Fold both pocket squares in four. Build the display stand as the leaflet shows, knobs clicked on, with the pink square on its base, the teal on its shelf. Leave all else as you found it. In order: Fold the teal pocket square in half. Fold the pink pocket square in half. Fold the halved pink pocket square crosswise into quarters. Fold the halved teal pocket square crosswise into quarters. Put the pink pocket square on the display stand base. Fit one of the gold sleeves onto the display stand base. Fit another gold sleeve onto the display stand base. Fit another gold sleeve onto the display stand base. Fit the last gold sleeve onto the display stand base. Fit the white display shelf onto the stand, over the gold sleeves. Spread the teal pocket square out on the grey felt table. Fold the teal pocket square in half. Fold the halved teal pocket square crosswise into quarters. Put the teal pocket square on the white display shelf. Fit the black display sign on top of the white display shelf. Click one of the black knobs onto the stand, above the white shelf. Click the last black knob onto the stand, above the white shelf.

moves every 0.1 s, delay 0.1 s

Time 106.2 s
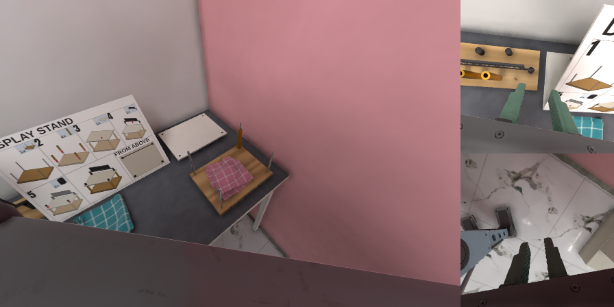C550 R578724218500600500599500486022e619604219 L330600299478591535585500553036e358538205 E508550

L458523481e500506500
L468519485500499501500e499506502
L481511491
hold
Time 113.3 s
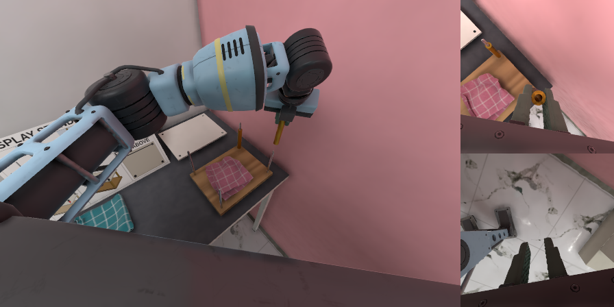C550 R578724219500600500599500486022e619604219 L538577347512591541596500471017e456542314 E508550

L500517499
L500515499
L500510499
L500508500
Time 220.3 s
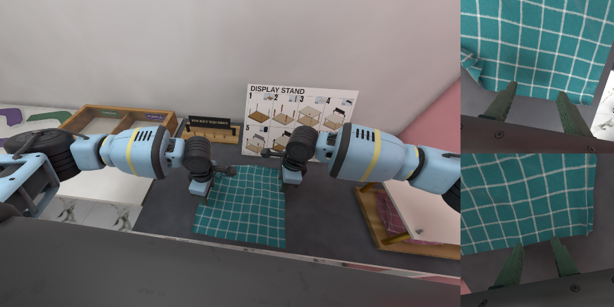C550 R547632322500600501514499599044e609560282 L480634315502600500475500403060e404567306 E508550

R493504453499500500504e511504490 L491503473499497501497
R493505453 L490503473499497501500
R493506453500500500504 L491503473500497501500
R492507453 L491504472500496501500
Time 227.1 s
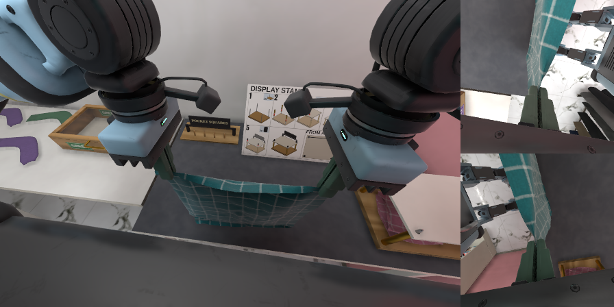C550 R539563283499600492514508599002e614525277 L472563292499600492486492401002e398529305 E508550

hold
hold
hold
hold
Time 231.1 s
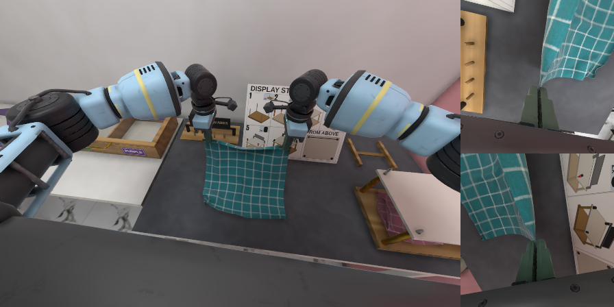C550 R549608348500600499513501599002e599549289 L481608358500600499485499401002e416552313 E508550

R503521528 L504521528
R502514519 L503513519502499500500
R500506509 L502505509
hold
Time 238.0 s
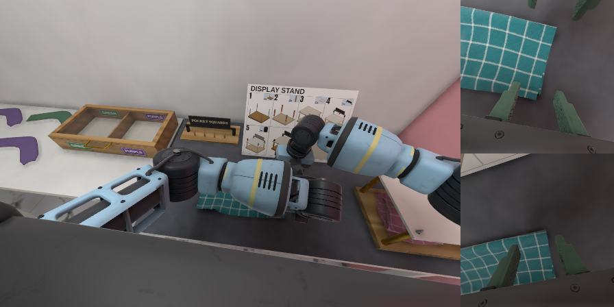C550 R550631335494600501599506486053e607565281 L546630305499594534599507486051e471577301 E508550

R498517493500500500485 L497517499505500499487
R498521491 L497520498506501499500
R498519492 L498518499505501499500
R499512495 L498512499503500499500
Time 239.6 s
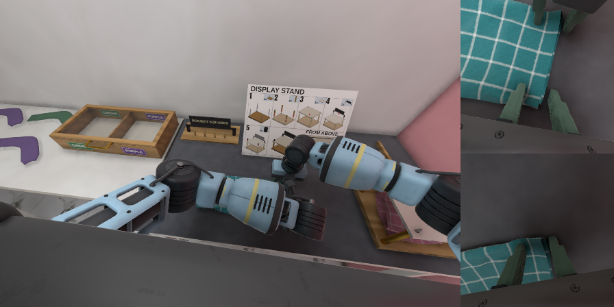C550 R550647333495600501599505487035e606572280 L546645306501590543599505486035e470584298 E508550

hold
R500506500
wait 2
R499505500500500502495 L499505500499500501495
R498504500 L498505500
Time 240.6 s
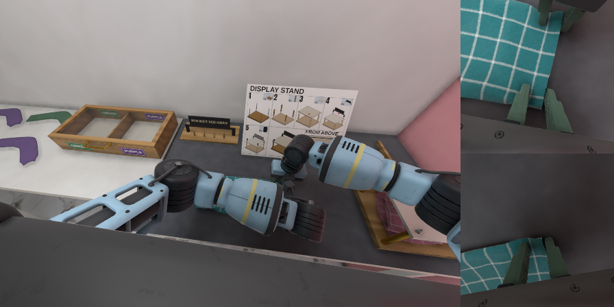C550 R549646332495600501599505486017e605572280 L544644305501590543599506486019e468584298 E508550

R495501500500500501495 L495504501499500501491
R496502500 L495503501500500501491
R496503501500500501497 L496504501500500500497
R495503501 L495504501
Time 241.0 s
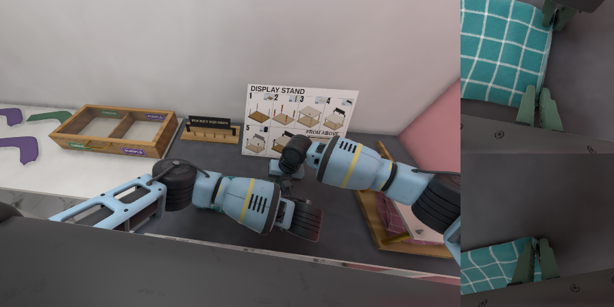C550 R547646332494600501599506486005e604572280 L543644305501590543599506486005e467584299 E508550

R496503500500500500495 L494504501
R496503500 L494504501
R496504501 L495504501
hold
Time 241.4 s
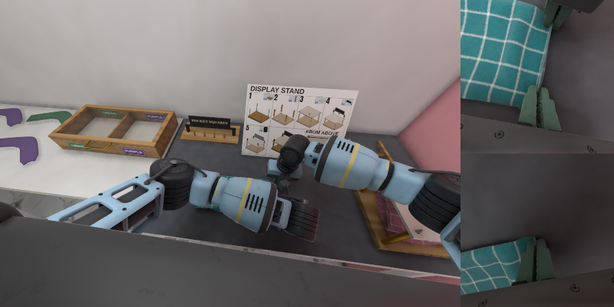C550 R545647332494600501599506486002e603573281 L541644305502590543599505486005e466584299 E508550

R499503500
hold
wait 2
R494496501500500501500 L491497502
R488488502 L486489502500500502500
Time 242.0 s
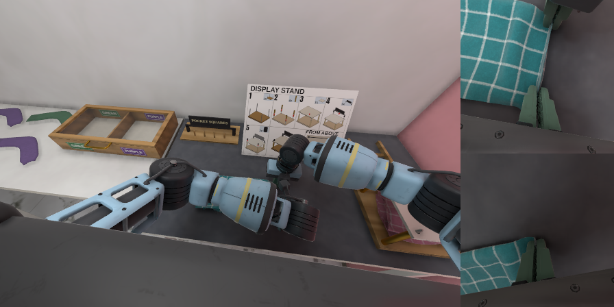C550 R545646332494600501599506486002e603573281 L541644305502590543599505486005e465584299 E508550

R484480503501500501500 L484481503500500503495
R483477502501500502500 L483478502501499503500
R485479501501500502500 L485480502501499502500
R488483501 L488483502500500502500
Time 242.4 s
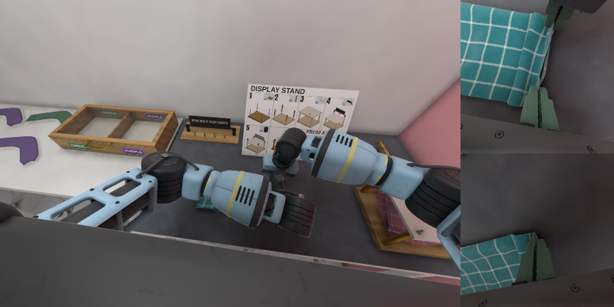C550 R539639333492600502599508486002e601570283 L534637306498590544599508486002e461581303 E508550

R493491501500500501500 L492491501
hold
hold
hold
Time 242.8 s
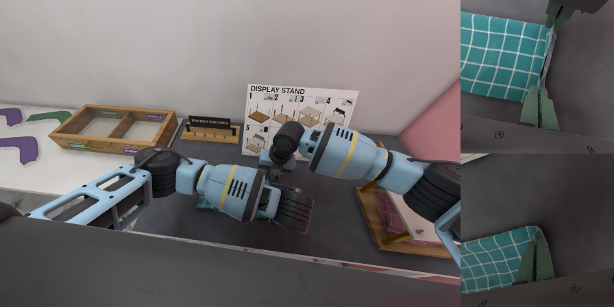C550 R536634333491600503599510486002e600569284 L531632307497590544599510486002e458580304 E508550

hold
hold
R493492501501500500500 L494491501501500500500e496493505
R485482502501500501500 L486481502502500501500
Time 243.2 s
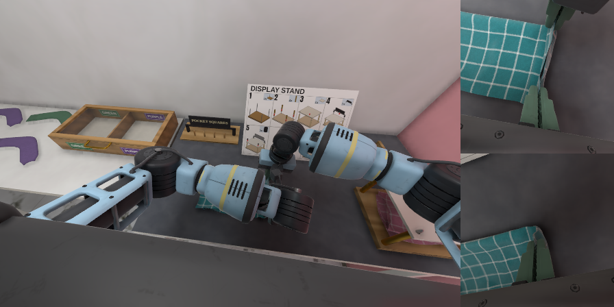C550 R536634333491600503599510486002e600569284 L531633307497590544599510486002e458580304 E508550

R475471504502500502500 L476471504502500502500e484478513
R468467504503500503500 L468467504502500503500e481461519
R459476505503500504500e477490513 L459476505503500504500e476452519
R453492506503501504500e470498513 L453492506503500505500e470463514
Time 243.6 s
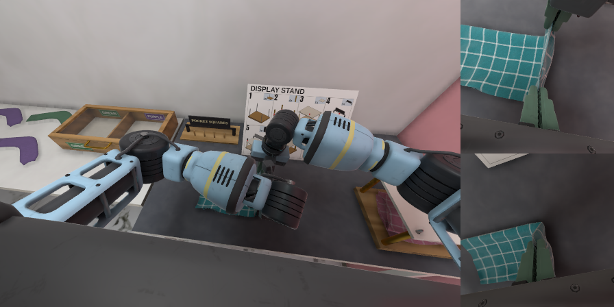C550 R526623335488599506598513487002e596565288 L521621308495588547598513486002e452569310 E508550

R451507507504501504500e467507510 L451507507503500505500e466484507
R453519506504501505500e467514506 L452519506503500505500e465500502
R455525506504501505500e466517503 L456525505503501504500e467506499
R457528506504501504500e465517501 L458529505503501504500e469508497
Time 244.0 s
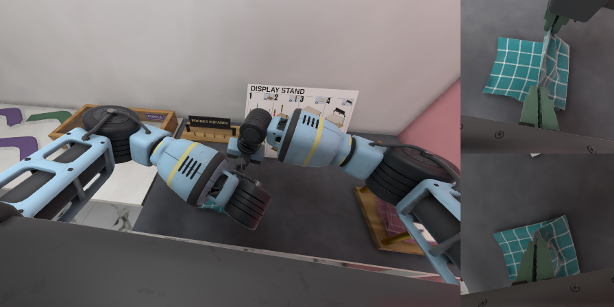C550 R505625338482598511597520486002e581567292 L501622311489585552597520487002e438560314 E508550

R460533505503500504500e465519499 L459533505502500504500e471511496
R464534505503500504500e467518496 L464533505502500503500
R473529504 L473528503502500503500e478516493
R482520503502501501500 L482519502
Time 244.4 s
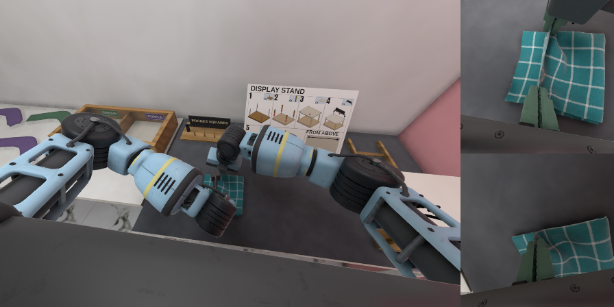C550 R487638340476596516596526487002e565575292 L483636313485582555596526487002e425564312 E508550

R492511501501501501500 L491510500
R498503501501500501500 L498503500
R501500500
hold
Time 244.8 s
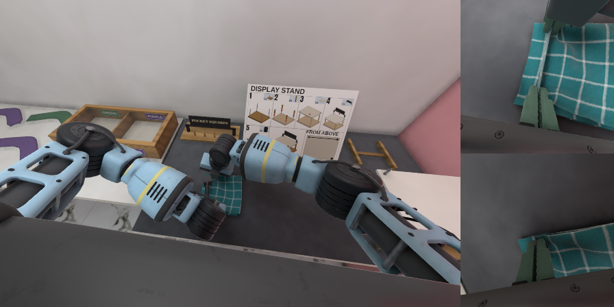C550 R482643341475595518595528487002e560577291 L478641314484581556595527487002e420568311 E508550

hold
R498500500 L498500500
R496500501 L496500501
R495501501 L495500501
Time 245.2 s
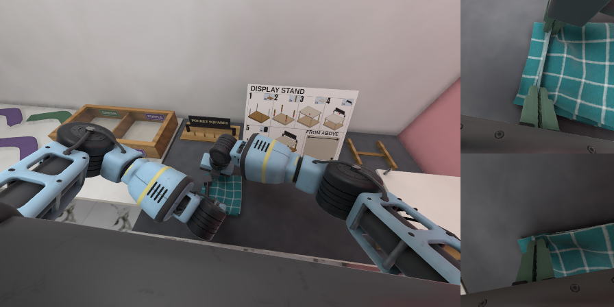C550 R482643341475595518595528487002e560577291 L478641314484581556595527487002e420568311 E508550

R495501500500500500520 L496500500500500500520
hold
L499500500
hold
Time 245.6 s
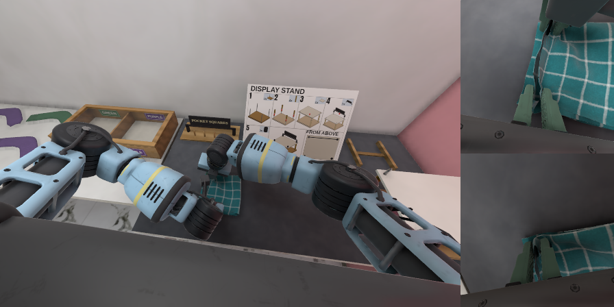C550 R480644341475595518595528487019e558577291 L476641314484581556595527487020e418567310 E508550

R500500500 L499500500
R496499501500500502500 L496499501500501502500
R492498501500500503500 L492498501501501504500
R489498501500500504500 L490498501501500504500
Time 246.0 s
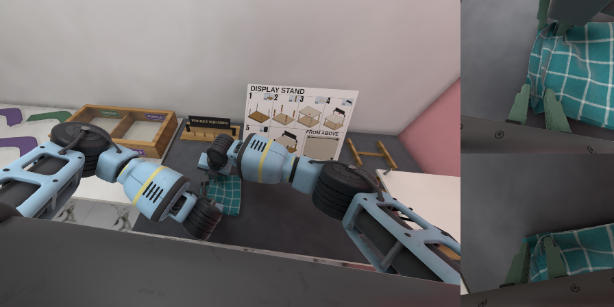C550 R479643341474595518595529487022e558577291 L475641314484581556595528487022e418567310 E508550

R488498502501500505500 L489498502501500504500
R488498502501500505500 L488498502501500505500
R489495502501500505500 L489497501501500505500
R497484501 L494493500
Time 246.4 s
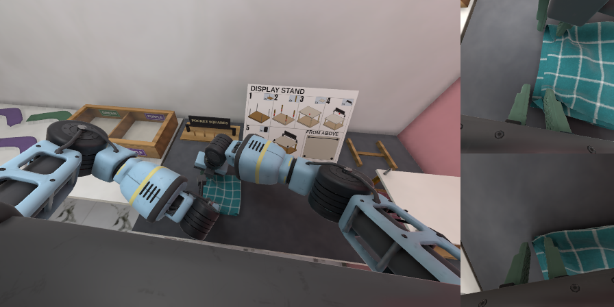C550 R475642342468593518593535487022e556579290 L471640315478579557593535487022e417566310 E508550

R508474499 L500489498500500501500e502492503
R523469496499500498500 L504484495
R537472493497500497500e537483506 L505482494
R549482492497499495500 L508481494499500499500
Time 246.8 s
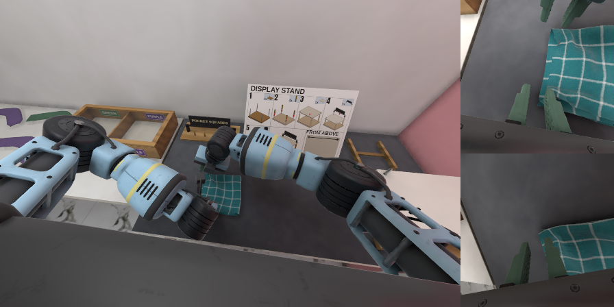C550 R478633341466592518592536487022e562575292 L470636314476578558592537487022e417563311 E508550

R555495491496499494500 L510482495498500498500
R557499490495499494500 L513487496496499495500
R557499490495499493500e541492492 L515492497494498493500
R557500489496499493500e539490490 L516498498492498493500
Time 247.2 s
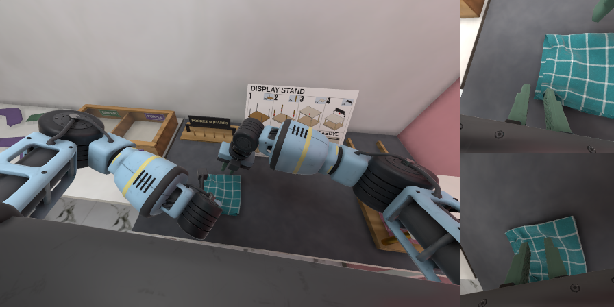C550 R500628337473595513595529486022e581571291 L474628312479581555593533486022e418561312 E508550

R557500489496499493500e538492487 L516501500492498493503
R556500489495499494500e536492486 L516503501492498493500
R554501485494499494500 L516504503492499494504
R550500475492499494500 L518503505491499495500
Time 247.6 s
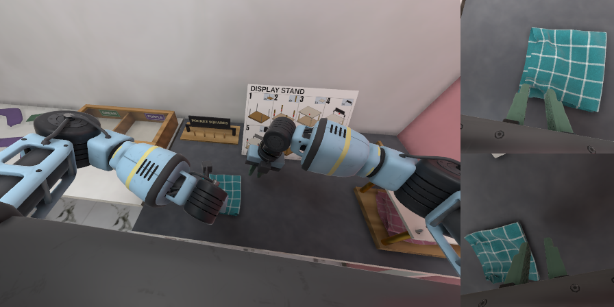C550 R525628332482598506597518486022e598568286 L481628311487589544597521486025e417561312 E508550

R541501464490498495500 L519503506490498496505
R526503453487499497500 L519504507490498497500
R513504445485499498500e517501486 L519503509491499497507e510499502
R506505441485499498500e513502488 L519503510491499498500
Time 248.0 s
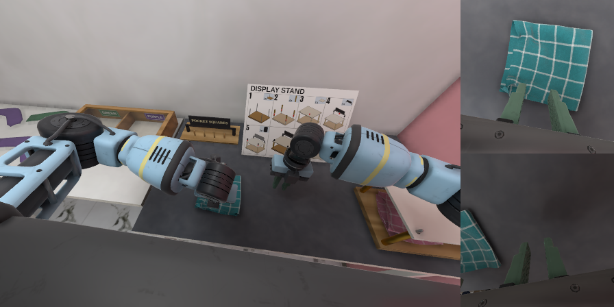C550 R543628317489599492598510485022e611566277 L489630314491595530598513486034e419562312 E508550

R503504440485499499500e512505488 L519503510491499498506
R502504440485499499500e510508487 L519503509491499499500
R502504441485499499500e509508487 L518502510491499499506
R501504441485499499500e508508487 L518502511491500499500
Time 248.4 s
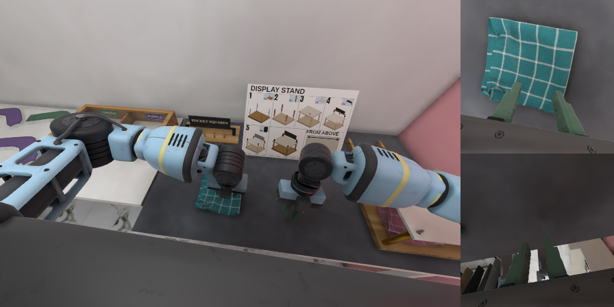C550 R545630291491595470599504485022e617568271 L498631318493598516599509486047e425562313 E508550

R502504442485499499500e508510487 L517504510491500499503
R502502454488499500500e506508489 L514502508493499499500
R501501468491500500500 L510502505495499499500
R500500483495500500500 L506501503
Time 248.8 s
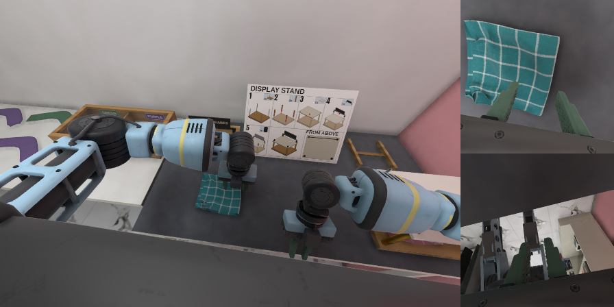C550 R546631267493587451599501486022e621572266 L505632322495600503599506486056e432564313 E508550

hold
L500500500500500500500
hold
L499501500500500500492
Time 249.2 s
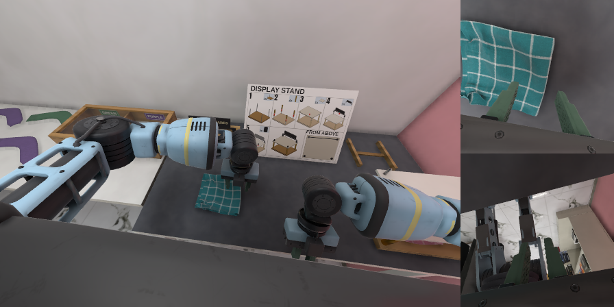C550 R546631263493585447599500486022e621573265 L506633323495600501599505486056e433564313 E508550

L499512501
L499523503
L499527503
L499524502
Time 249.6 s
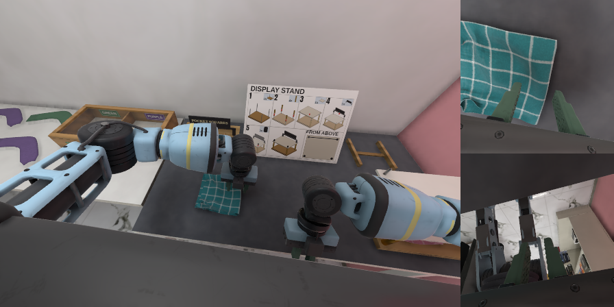C550 R546632263493585447599500486022e621573265 L506639324495600501599505486048e433567312 E508550

L500518500
L500512500
L500508500
L499506500
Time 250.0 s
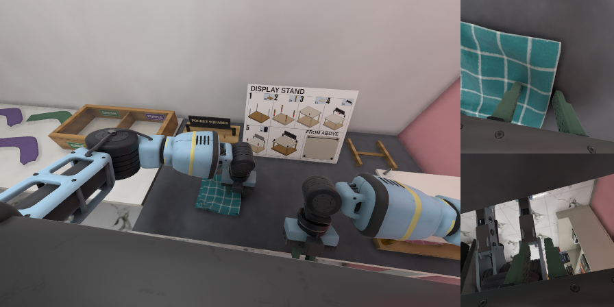C550 R546631263493585448599500486022e621573265 L506646324495600501599505486048e435572311 E508550

hold
hold
hold
L499506500500500501493
L498505500
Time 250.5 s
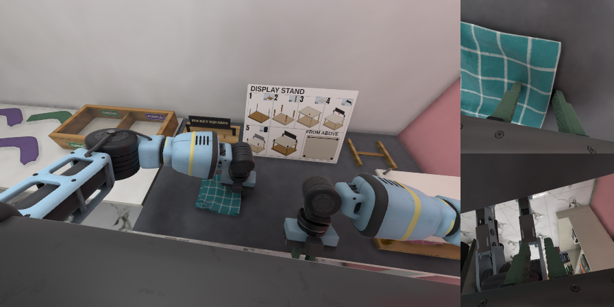C550 R546632263493585447599500486022e621573265 L506646324496600501599504486047e434572311 E508550

L495504501499500501492
L494503501
L494503501500500500490
L494503501500500500490
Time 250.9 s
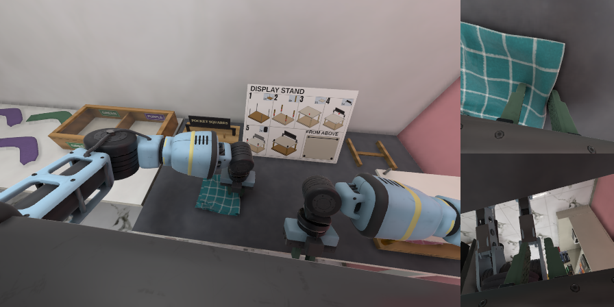C550 R546632263493585447599500486022e621573265 L505646324495600501599505486027e434571311 E508550

L496503500500500500494
L495503500
L495503500500500500492
L494503501
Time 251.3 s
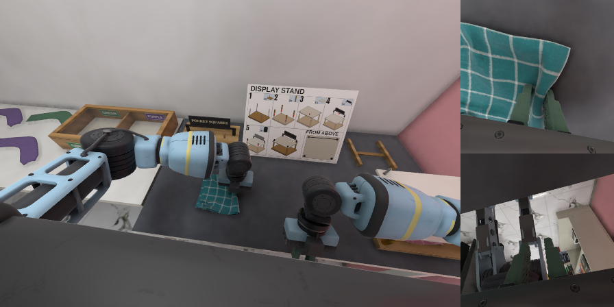C550 R546631263493585447599500486022e621573265 L503646325495600501599506486012e432571311 E508550

L496503500499500500497
L495503500
L494503501
L493503501
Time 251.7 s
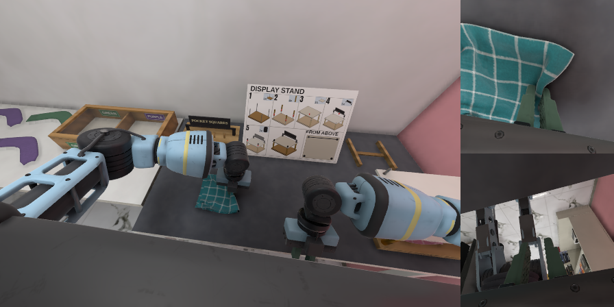C550 R546631263492585447599500486022e621573265 L502646325495600501599505485009e430571311 E508550

L494503500
hold
L497504500
hold
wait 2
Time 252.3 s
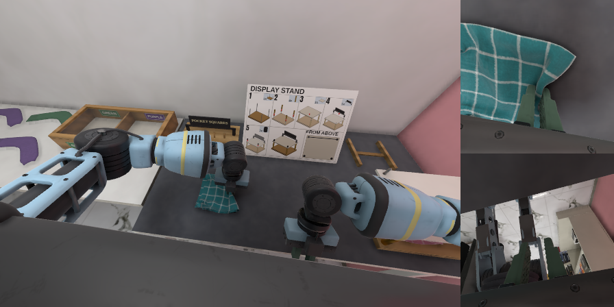C550 R546632263492585447599500486022e621573265 L500646325495600501599505485009e429571311 E508550

L497503500
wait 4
L500500500500500500500
hold
hold
hold
L500501500500500500497
hold
hold
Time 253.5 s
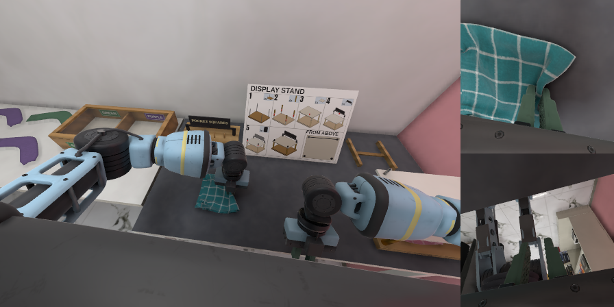C550 R546631263493585447599500486022e621573265 L501645325495600501599505485008e429571311 E508550

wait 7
L499500500500500500497
hold
hold
hold
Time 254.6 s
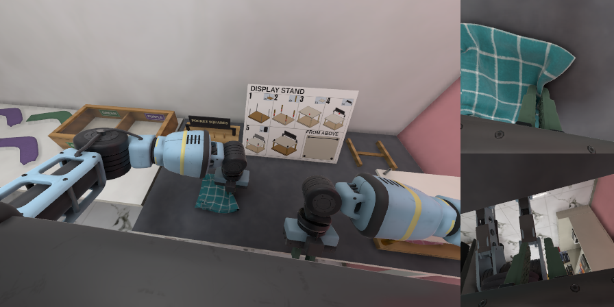C550 R546631263493585447599500486022e621573265 L500645325495600501599505485006e429571311 E508550

hold
hold
L500501500
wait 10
L497496500
L494491501500499501500
L492484502
L491477501500500500500
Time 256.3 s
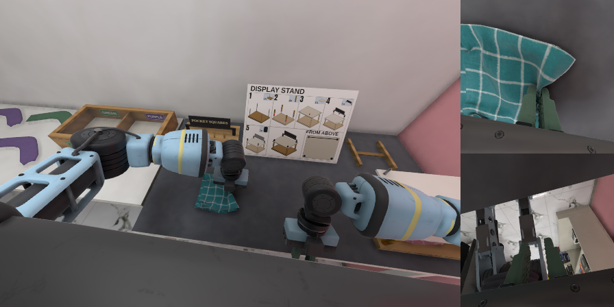C550 R546631263493585447599500486022e621573265 L499644325495600501599505486006e428570311 E508550

L490474501
L491475501
L493478502
L495483501
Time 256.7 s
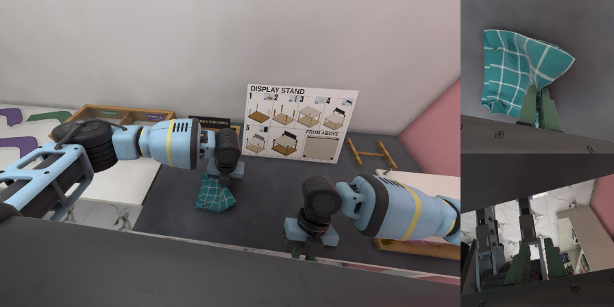C550 R546631263493585447599500486022e621573265 L495633326495600501599505486006e422565312 E508550

L497491500
hold
hold
hold
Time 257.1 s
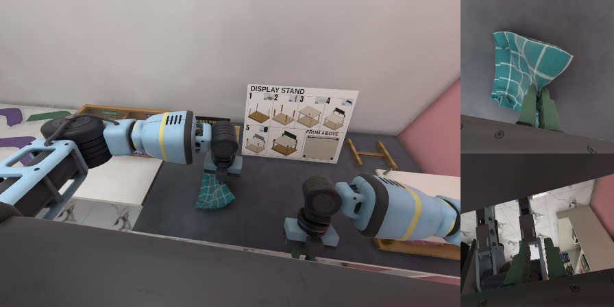C550 R546631263493585447599500486022e621573265 L494628326495600501599505486006e421563312 E508550

R502500485497500500500 L498492501
R505501468494500501500 L495483501e494488501
R508502455492500501500 L492475501e491484501
R510505448492500501500 L491471501e489484501
